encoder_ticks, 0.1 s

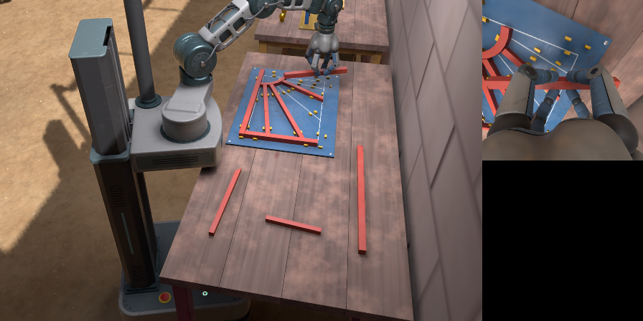R joints -74 53 51 60 0 70 62, 581 336 86, 0 0 -100, 74 -67 0, 27, tips 0 -23 156, 23 0 156, 0 23 156, -23 0 156. Torso joints 583. Base. Camera 100 -1155 980, 9 74 -66, 99 -12 0
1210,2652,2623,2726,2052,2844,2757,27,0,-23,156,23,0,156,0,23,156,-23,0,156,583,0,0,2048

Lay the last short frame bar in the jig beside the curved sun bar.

1151,2663,2638,2716,2052,2841,2918,12,0,-10,150,2,0,146,0,3,146,-2,0,146,583,0,0,2048
